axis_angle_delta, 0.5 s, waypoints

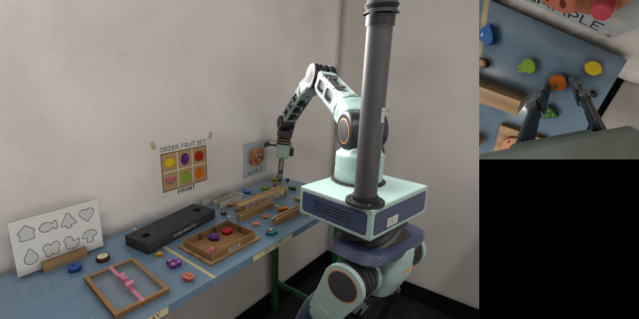R 607 -245 829, 6 6 -100, 71 -70 0, 48. Base. Camera -496 819 1333, 77 -58 -25, -60 -80 -1

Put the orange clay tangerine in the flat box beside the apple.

position: -0.1 0.1 1.3; rotation: 0.00 0.01 1.00 0.3; gripper: 3.6
base: 0.0 0.0 0.0
